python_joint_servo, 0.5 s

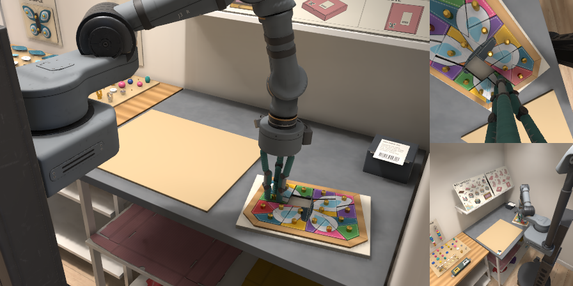R joints 2 49 61 104 -5 17 25, 443 -286 34, -1 0 -100, -98 -19 1, 19. Torso joints 862. Base. Camera -350 -589 666, 74 45 -50, 52 -85 1
arm.servo_j([0.036, 0.853, 1.071, 1.818, -0.092, 0.296, 0.429])
arm.gripper.move(0.019)
torso.move(0.862)
base.move(0.000, 0.000, 0.000)

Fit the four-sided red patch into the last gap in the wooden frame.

arm.servo_j([-0.003, 0.880, 0.960, 1.917, -0.095, 0.308, 0.429])
